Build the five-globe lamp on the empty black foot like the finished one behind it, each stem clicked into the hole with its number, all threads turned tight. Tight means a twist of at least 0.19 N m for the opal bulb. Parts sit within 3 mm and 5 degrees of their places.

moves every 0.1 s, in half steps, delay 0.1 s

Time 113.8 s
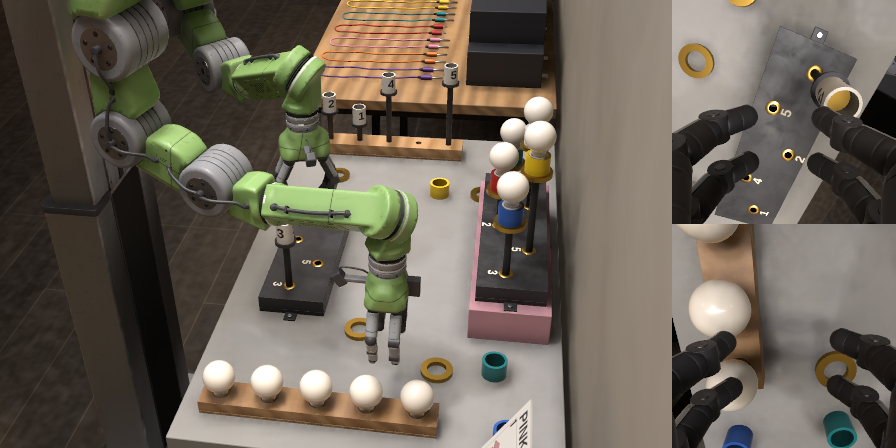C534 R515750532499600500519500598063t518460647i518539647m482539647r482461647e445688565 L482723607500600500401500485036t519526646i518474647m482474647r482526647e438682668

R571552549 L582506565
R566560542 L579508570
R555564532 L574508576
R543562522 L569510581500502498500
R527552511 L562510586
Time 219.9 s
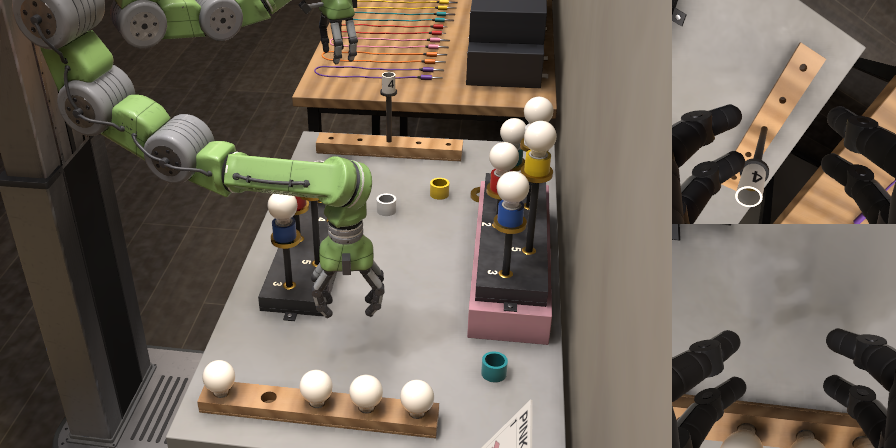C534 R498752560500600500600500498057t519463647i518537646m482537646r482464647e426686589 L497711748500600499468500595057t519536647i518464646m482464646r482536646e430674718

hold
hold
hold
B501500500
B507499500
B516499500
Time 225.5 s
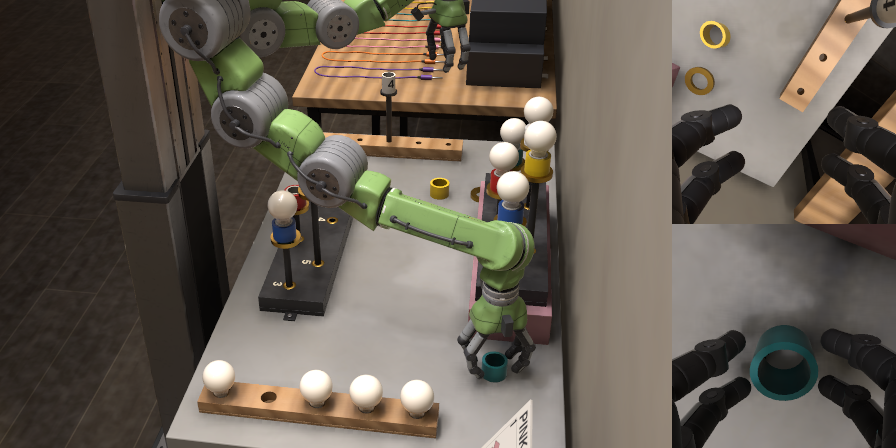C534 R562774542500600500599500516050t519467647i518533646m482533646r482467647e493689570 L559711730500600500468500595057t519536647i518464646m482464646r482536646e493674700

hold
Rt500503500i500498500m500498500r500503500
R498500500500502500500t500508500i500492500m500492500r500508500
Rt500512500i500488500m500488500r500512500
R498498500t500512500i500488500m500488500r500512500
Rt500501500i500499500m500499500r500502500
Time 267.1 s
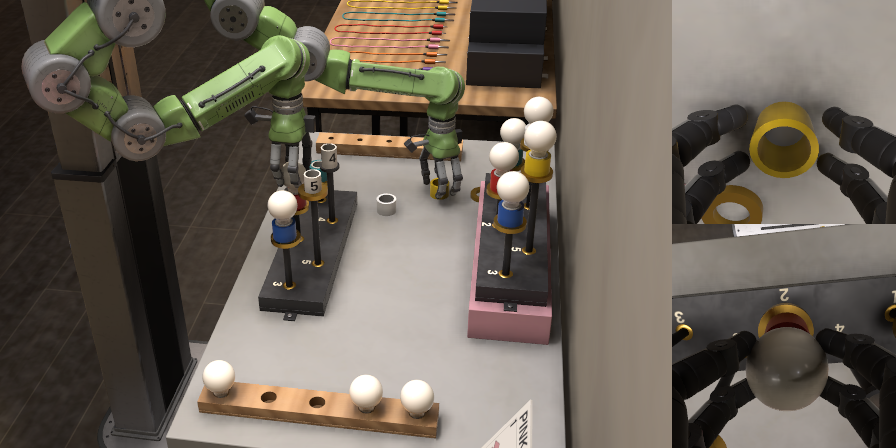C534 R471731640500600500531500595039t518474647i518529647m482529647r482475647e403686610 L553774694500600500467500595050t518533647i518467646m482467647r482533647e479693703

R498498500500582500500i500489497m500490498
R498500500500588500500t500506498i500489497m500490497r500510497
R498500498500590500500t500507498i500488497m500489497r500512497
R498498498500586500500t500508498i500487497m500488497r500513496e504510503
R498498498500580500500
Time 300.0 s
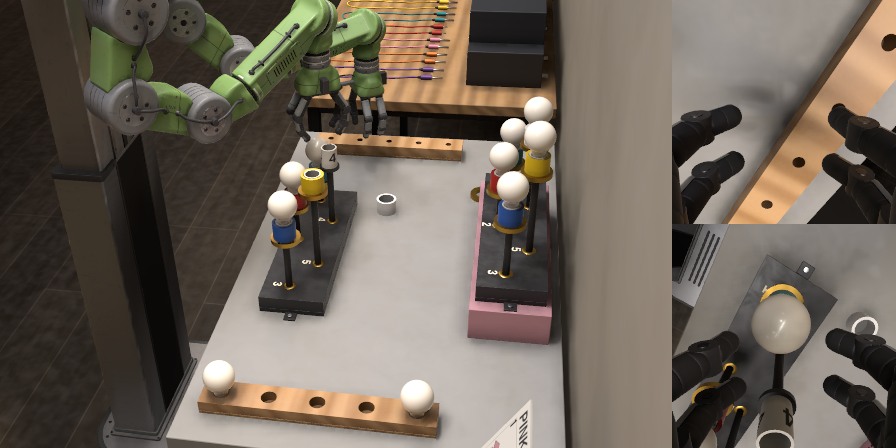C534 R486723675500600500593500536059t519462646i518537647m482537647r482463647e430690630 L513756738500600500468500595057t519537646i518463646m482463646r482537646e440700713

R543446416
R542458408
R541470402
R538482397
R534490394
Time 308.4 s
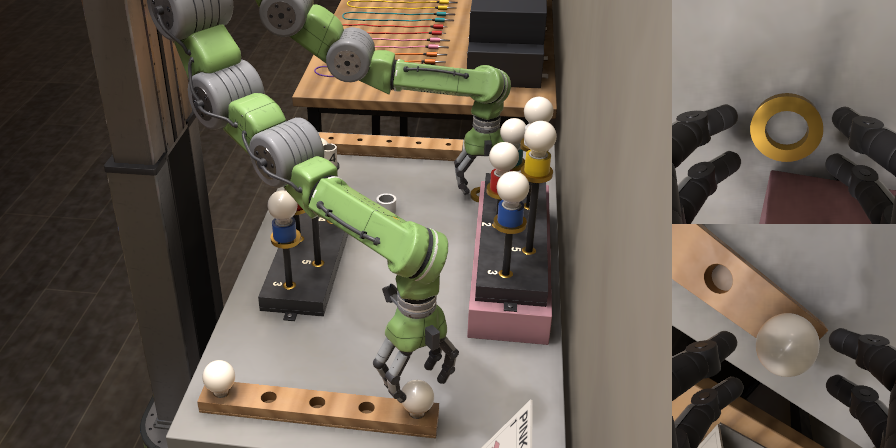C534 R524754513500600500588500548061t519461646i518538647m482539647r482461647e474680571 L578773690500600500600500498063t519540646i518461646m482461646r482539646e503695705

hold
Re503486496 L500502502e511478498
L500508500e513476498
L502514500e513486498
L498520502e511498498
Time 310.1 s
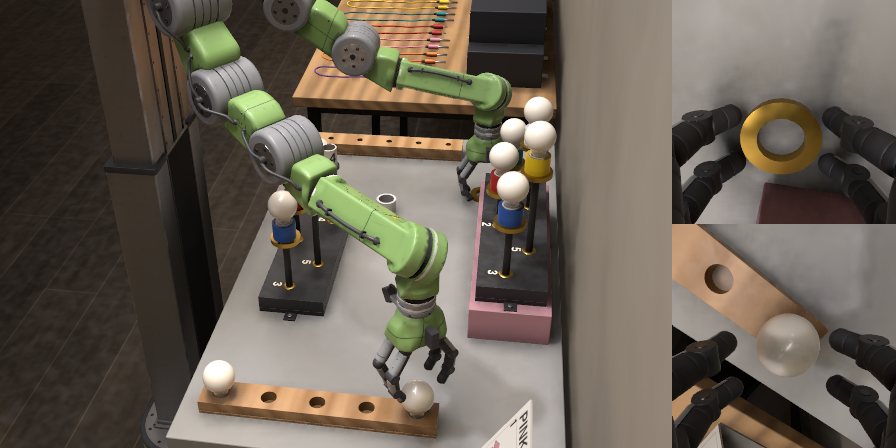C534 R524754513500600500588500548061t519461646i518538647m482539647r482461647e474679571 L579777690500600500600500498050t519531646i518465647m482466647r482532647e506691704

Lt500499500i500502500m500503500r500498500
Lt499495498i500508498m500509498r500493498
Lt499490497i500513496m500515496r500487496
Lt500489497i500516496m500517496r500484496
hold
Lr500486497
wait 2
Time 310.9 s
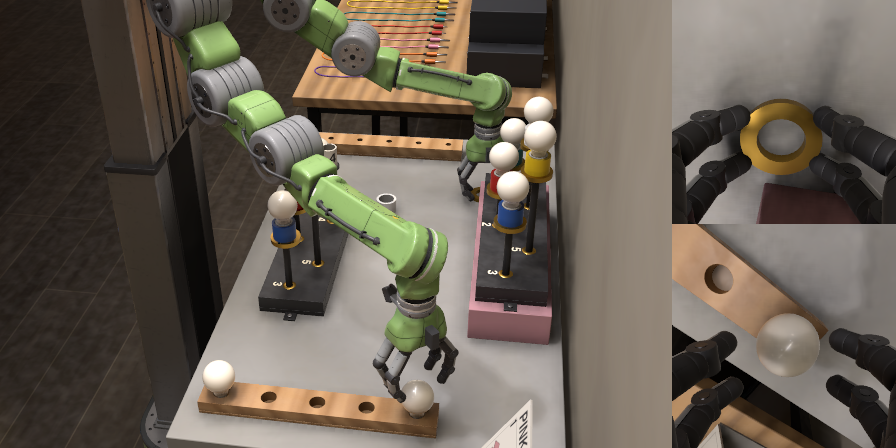C534 R524754513500600500588500548061t519461646i518538647m482539647r482461647e474679571 L578777690500600500600500498041t519527646i518469646m482469646r482527646e506692704

hold
L495494503
L495468503
L491434503
L479408506
L461398505e460508507
L445400499e455510504
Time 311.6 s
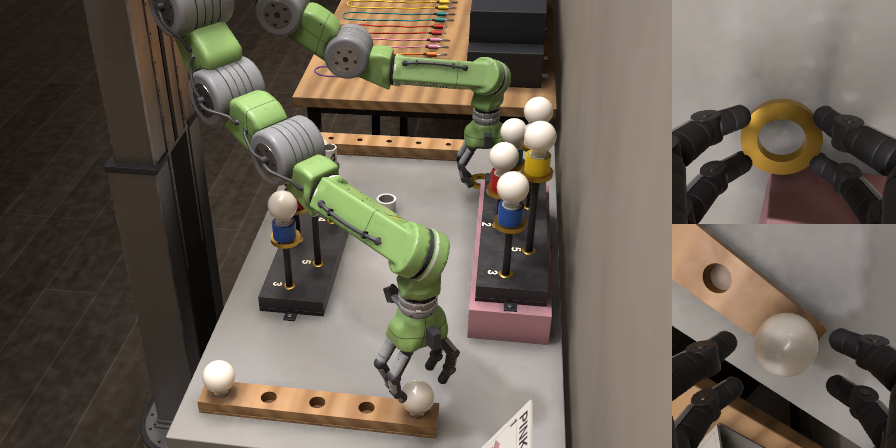C534 R524754513500600500588500548061t519461646i518538647m482539647r482461647e474679571 L577765690500600500600500498041t519527646i518470646m482469646r482527646e500693706

L433410491
L426418481
L422424470
L421428464
L418432460
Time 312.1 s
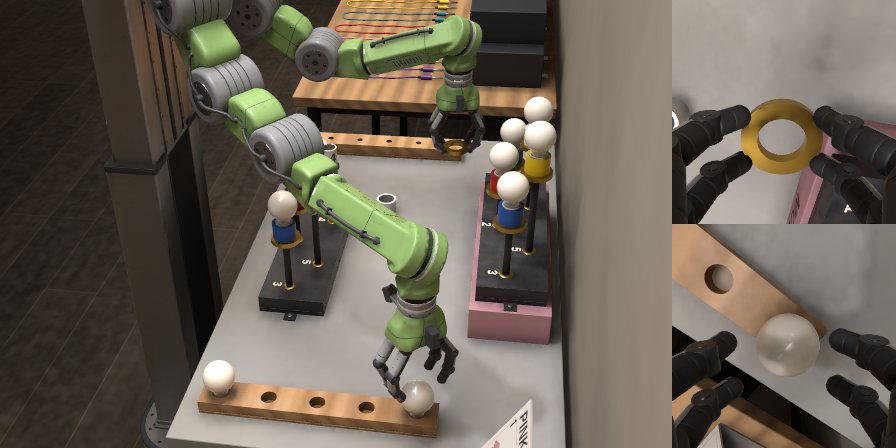C534 R524754513500600500588500548061t519461646i518538647m482539647r482461647e474678571 L559741686501600500600499498041t519527646i518470646m482469646r482527646e485695706

L416436457
L412440457
L410446456
L408452456
L404456455
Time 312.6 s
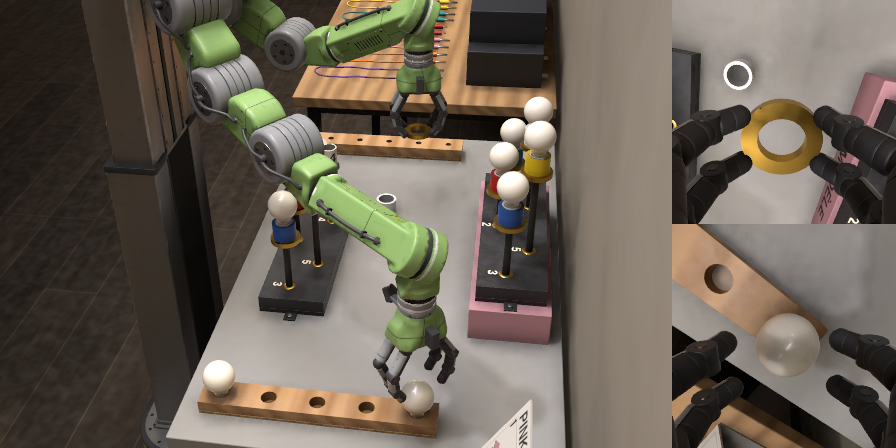C534 R524754513500600500588500548061t519461646i518538647m482539647r482461647e474678571 L536725674501600500600499498041t519527646i518470646m482469646r482527646e470688707

L402464455
L398470458
L395480462e459482524
L394490466e465498526
L399500473e473504526
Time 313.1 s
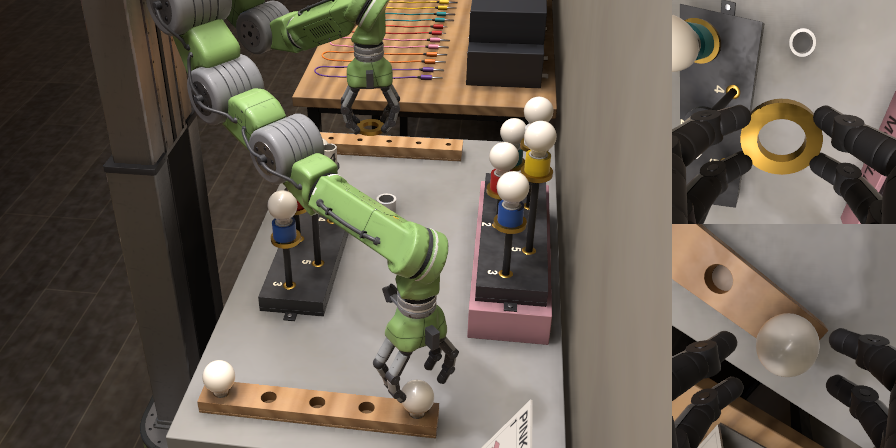C534 R524754513500600500588500548061t519461646i518538647m482539647r482461647e474678571 L510716662501600500600499498041t519527646i518470646m482469646r482527646e456680712

Re500500500 L414510481e480510525
L437518489
L464522496
L484518501
L494508501
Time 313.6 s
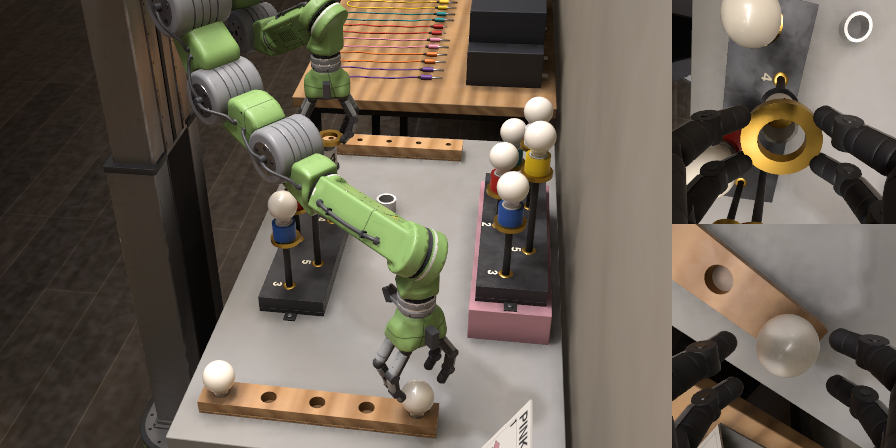C534 R524754513500600500588500548061t519461646i518538647m482539647r482461647e474678571 L491718657501600500600499498041t519527646i518470646m482469646r482527646e451683718

L498502502500500502500
hold
hold
R502504502 L497502504
R504514503 L500504502
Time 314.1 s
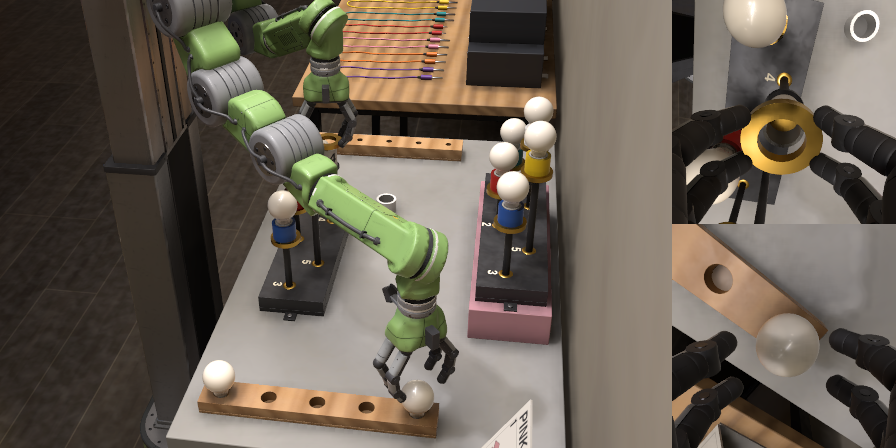C534 R524754513500600500588500548061t519461646i518538647m482539647r482461647e474678571 L490720657500600500600500498041t519527646i518470646m482469646r482527646e451684718

R501524504 L500510502
R499530504 L500514502t499490497i501514497r501485495
R499528504 L500516502
R497522504 L498516502
R498514502 L497524504
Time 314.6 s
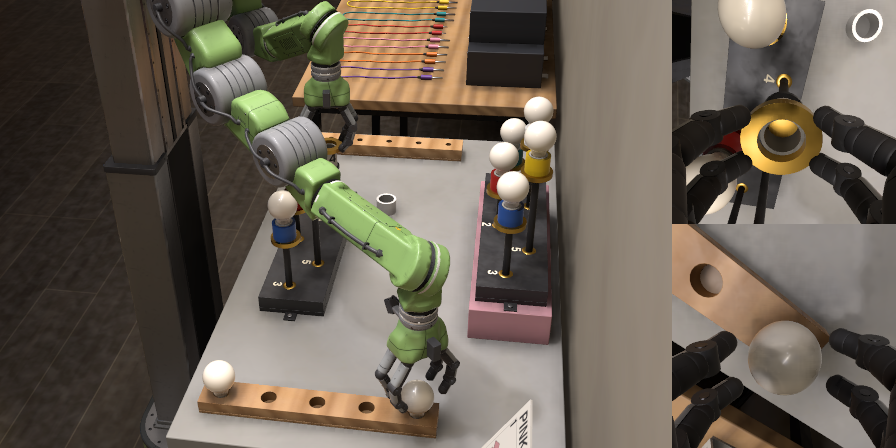C534 R525761513500600500588500548061t519461646i518538647m482539647r482461647e476679570 L490723657500600500600500498041t519527646i518470646m482469646r482527646e451686718

R498508502 L497532504e497514506
L499534504
L498530502
L498520502i501514497m501516496r501486496
L498512502
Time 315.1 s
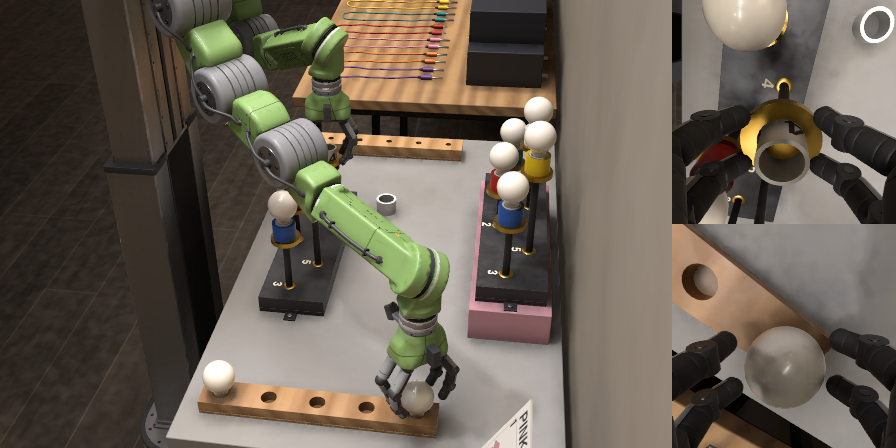C534 R525764513500600500588500548061t519461646i518538647m482539647r482461647e476679569 L490731657500600500600501498041t519527646i518470646m482469646r482527646e450690719

L500506502
hold
hold
hold
Rt500505501i500494500m500494500r500506500 L497500504t500495499i500507499m500508499r500493499
Rt500511501i500489500m500489500r500511500 L497500504500502500500t500501500i500501500m500501500r500499500
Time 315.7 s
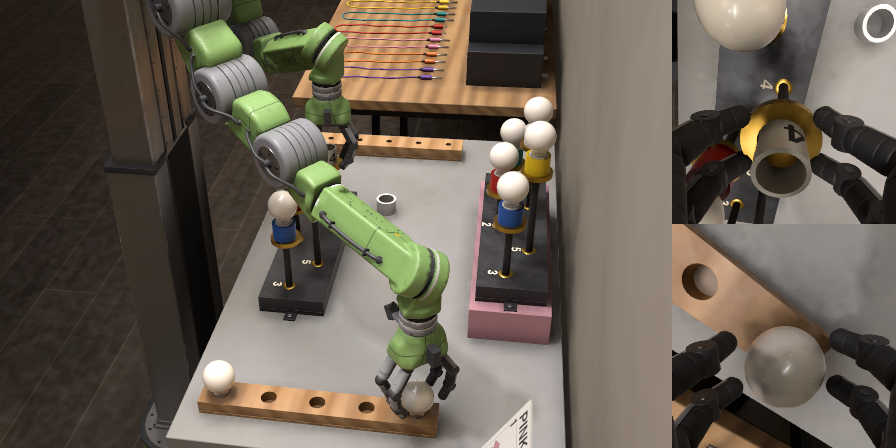C534 R525764513500600500588500548061t519461646i518538647m482539647r482461647e476679569 L490733657500600500600500498041t519527646i518469646m482469646r482527646e450691720

Rt500512500i500488500m500488500r500512500 Li500499500m500499500r500501500
Ri500492500m500492500 L498496502500500500500t500501500i500499500m500498500r500501500
Rt500505499i500493499m500493499r500507499 L500480502t500502500i500498500m500498500r500502500
Rt500507498i500489497m500489497r500511497 L500462502t500503500i500497500m500498500r500502500
Rt500510497i500486496m500486496r500514496 L498448502t500508500i500494500m500495500r500507500
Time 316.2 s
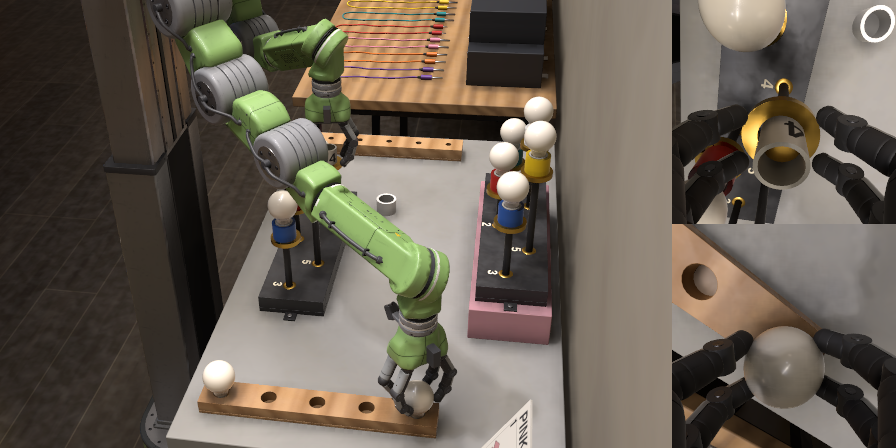C534 R525764513500600500588500548039t519473647i518527647m482528647r482473647e476679569 L490730657500600500600500498046t519530646i518467647m482467647r482529646e450690719

Rr500513496 L499442504i500496500m500497500r500507500
L507446507i500498500
L520456514t499502500
L546470526
L573484539
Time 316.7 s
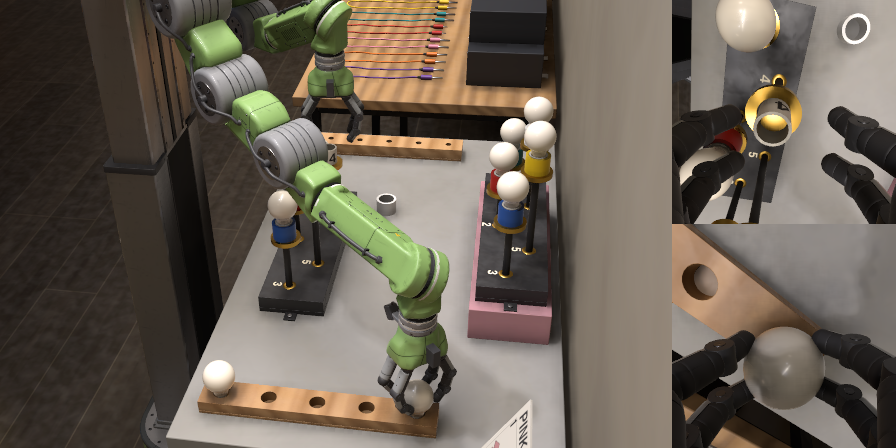C534 R525764513500600500588500548036t519474646i518526646m482526646r482474646e476679569 L494717659500600500600500498058t519537646i518463647m482464647r482536646e451681718

L587498547
R500496502 L593510550
R500478502 L594520553
R497460504 L592526554
R497450504500498500500 L590528554e543516485
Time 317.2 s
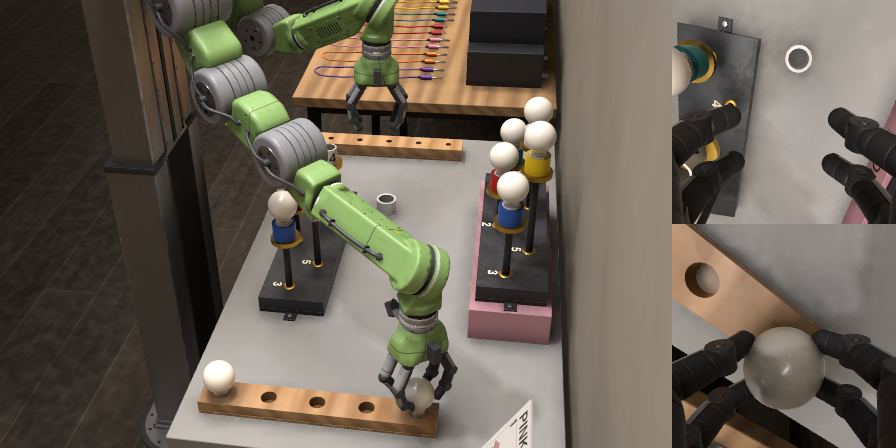C534 R525761513500600500587500548036t519474646i518526646m482526646r482474646e476679570 L518719672499600500600501498058t518537646i518463647m482464647r482536646e457682712

R501446506500494500500e500488500 L589532552e547506488
R509442516500478500500e500488510 L589536552
R517442531500458500500e503488519 L589540552
R522434550500434500500 L591540552
R521432568502414502500 L589544552
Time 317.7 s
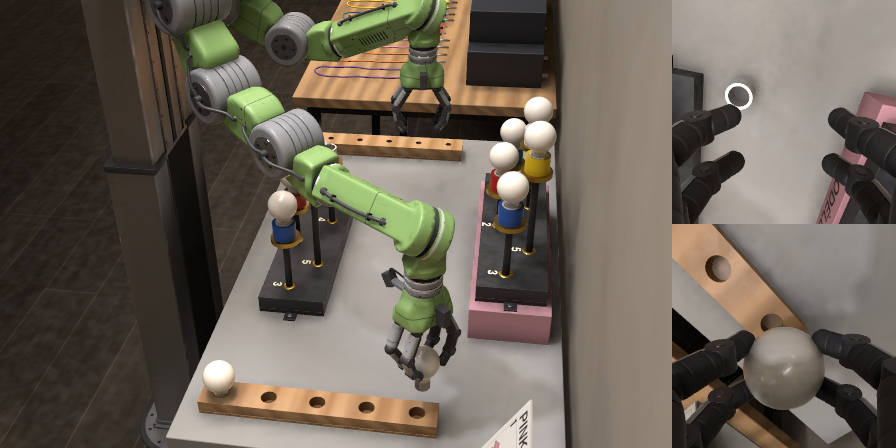C534 R528746517501600500574500567036t519474646i518526646m482526646r482474646e475677573 L543729685498600500600502498058t518537646i518463647m482464647r482536646e471686708

R517438578502402502500 L584546553
R512448581500396500500 L585546551
R506458582502394500500 L583548549
R503464580502394502500e487478542 L583550549
R501470577502394502500e487476542 L577550546
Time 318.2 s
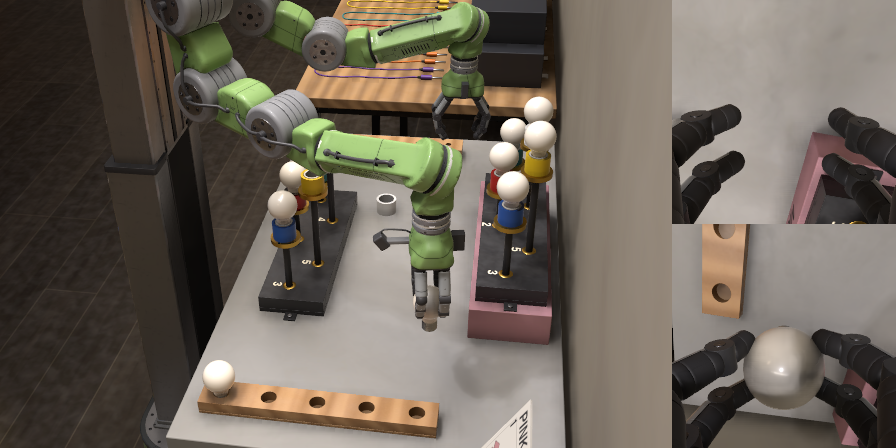C534 R532732538500600500490500600036t519474646i518526646m482526646r482474646e472674586 L566742699498600500600502498058t518537646i518463647m482464647r482536646e490690709

R499474577502396500500e485480540 L570546540
R499476577502396500500e483482540 L555536532
R499478577500394500500 L539524523
R497478577500394500500e488510534 L518512511e516480503
R497480577502396502500e491526531 Le504484501
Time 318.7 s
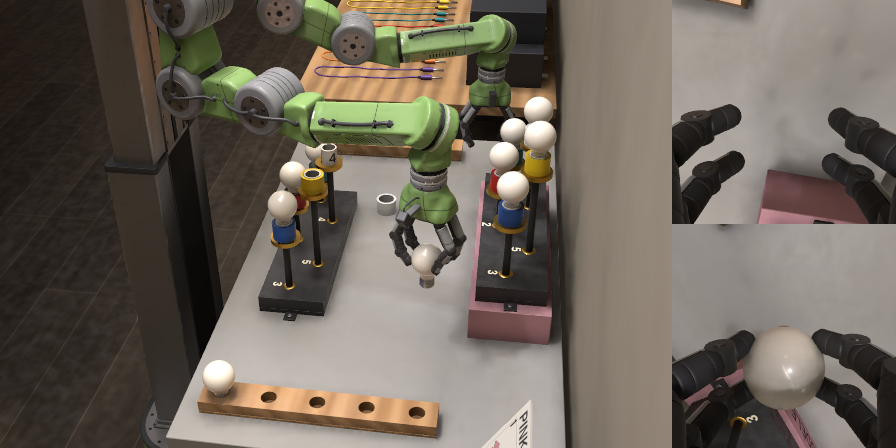C534 R532725558500600499412501547036t519474646i518526646m482526646r482474646e466669598 L582752708498600500600502498058t518537646i518463647m482464647r482536646e504688712

R499480577502396502500e493518529
R501482577502394500500e493512527
R503480580502396500500e493512527 Le502502498
R504478582502396500500e496506526
R507474588500396500500e498500526
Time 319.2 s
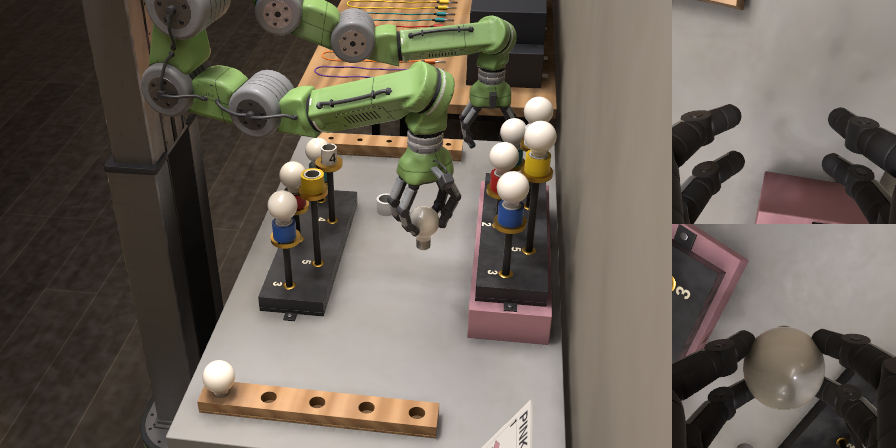C534 R533720580500600499412500453036t519474646i518526646m482526646r482474646e462675606 L582752708499600500600501498058t518537646i518463647m482464647r482536646e505687712

R511472591500398500500e506498525
R515470590502410500500e512492522 Le502494500
R517470580502424500500e519482519
R516474560502446500500e520484516
R513482541502466500500e521492510
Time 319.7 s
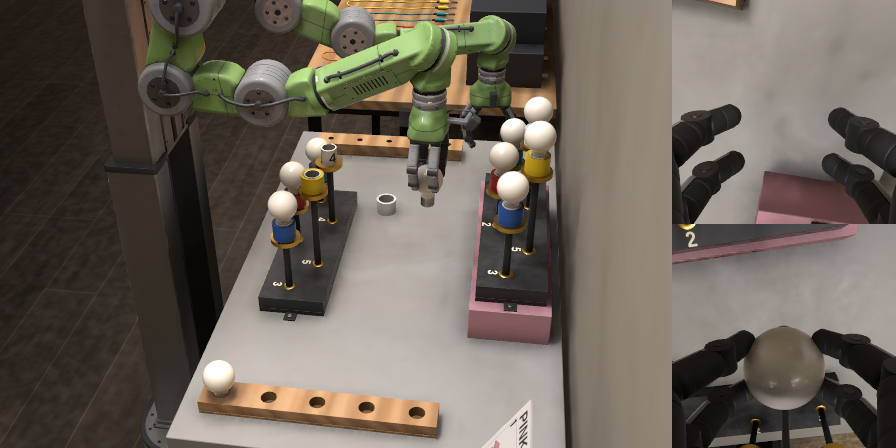C534 R537712603500600499475499403036t519474646i518526646m482526646r482474646e463673613 L582752708499600500600501498058t518537646i518463647m482464647r482536646e505686712

R506490521500484500500e515496505 L498500500
Re508498501
hold
R496498497
hold
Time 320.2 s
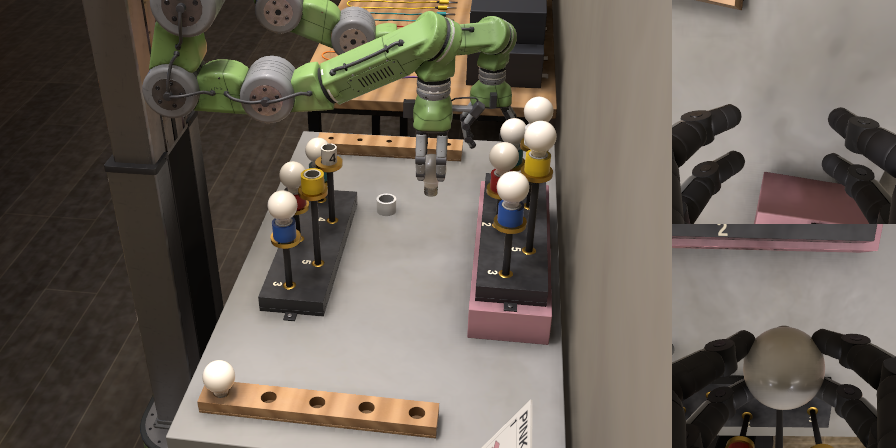C534 R538711607500600499485499401036t519474646i518526646m482526646r482474646e465672615 L582752708499600500600501498058t518537646i518463647m482464647r482536646e505686712

hold
hold
R498500498 L496498497
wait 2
L498498500
hold
B498498500
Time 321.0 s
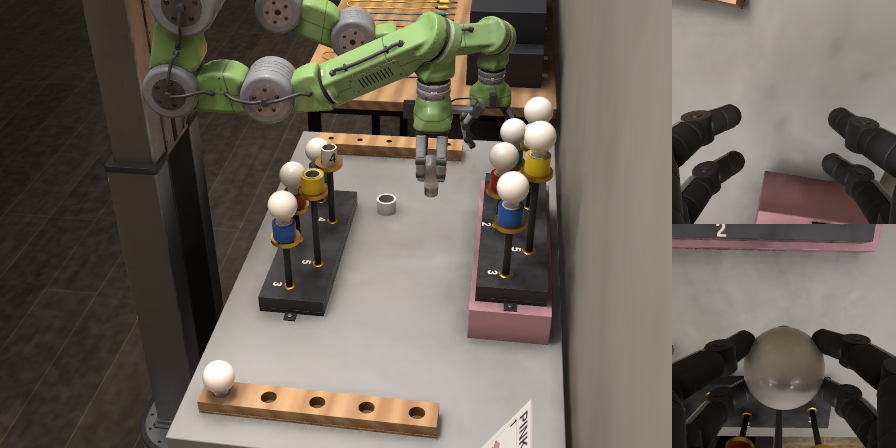C534 R539711606500600499485499401036t519474646i518526646m482526646r482474646e465672614 L582752707499600500600501498058t518537646i518463647m482464647r482536646e505686712

B491493500
B481486500
B471478499
B463471499
B457466499
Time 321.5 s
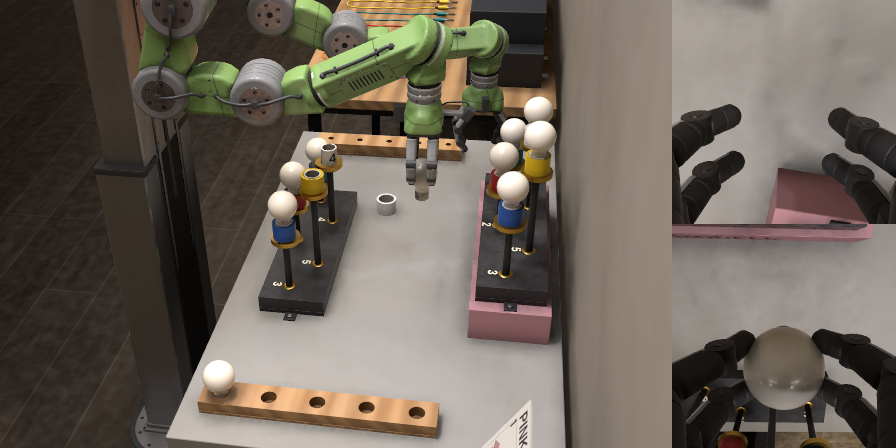C534 R532711603499600499485499401036t519474646i518526646m482526646r482474646e456672610 L575753704499600500600501498058t518537646i518463647m482464647r482536646e496686708

B452463499
B450462499
B450462499
B452463499
B456466499
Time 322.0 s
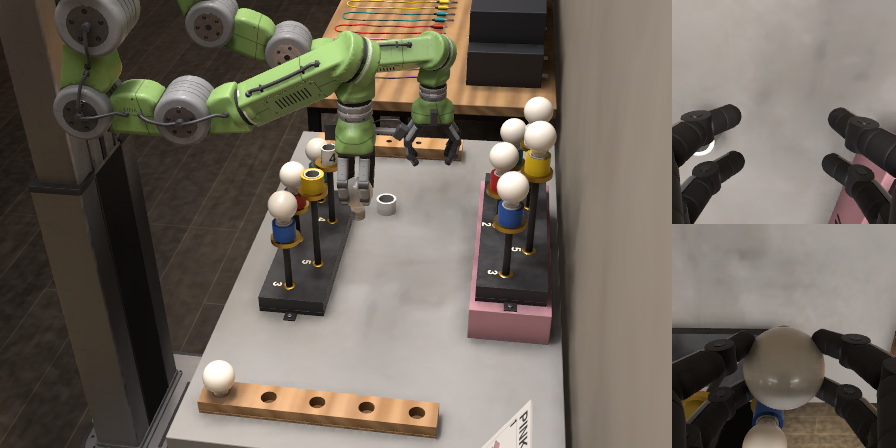C534 R501711587500600499485499401036t519474646i518526646m482526646r482474646e428672596 L544752688500600500600500497058t518537646i518463647m482464647r482536646e468686693

B461471499
B469477499
B478483500
B488490500
hold
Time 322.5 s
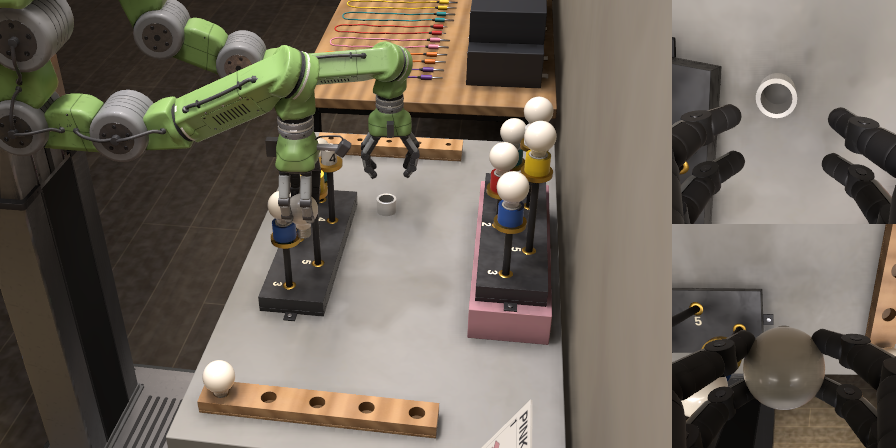C534 R478710575500600500484500401036t519474646i518526646m482526646r482474646e406672585 L522751676500600501600500497058t518537646i518463647m482464647r482536646e446686682

hold
hold
hold
hold
hold
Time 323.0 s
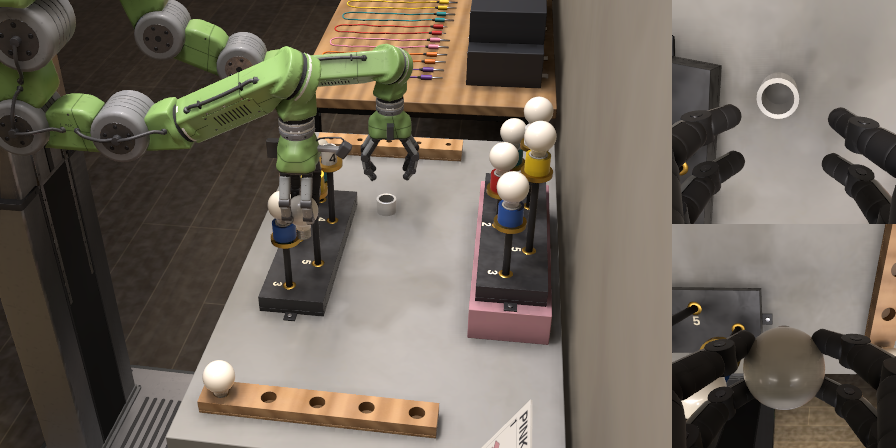C534 R479711576500600499484499401036t519474646i518526646m482526646r482474646e405672584 L523753677499600500600501497058t518537646i518463647m482464647r482536646e445686681

hold
hold
hold
hold
R500490524t499507498i501487496r501511497 L494510501500484500500t500496500i500504500m500503500r500497500
